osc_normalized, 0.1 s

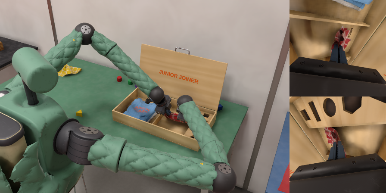R 745 -389 98, 48 18 -86, -87 -2 -49, 3. L 743 -287 96, 49 -16 -86, 87 2 49, 3. Base. Camera -537 -901 1172, 71 43 -56, 52 -85 0

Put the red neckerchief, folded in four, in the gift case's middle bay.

[-0.039, -0.003, -0.045, 0.003, 0.021, -0.002, 0.91, -0.038, 0.003, -0.042, -0.001, 0.023, 0.001, 0.90, 0.000, 0.000, 0.000]
